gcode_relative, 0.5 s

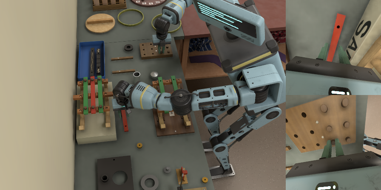R 390 -373 27, -1 0 -100, -100 0 1, 13. L 662 87 19, 0 1 -100, 100 5 0, 33. Base. Camera 661 1140 1459, -6 -63 -77, -99 12 -2

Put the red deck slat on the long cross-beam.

T1 G91 G1 X0.0 Y0.0 Z0.0 A0.0 B0.0 C0.0 S0.0
T2 G91 G1 X0.6 Y0.0 Z-13.6 A0.0 B0.0 C0.0 S0.0
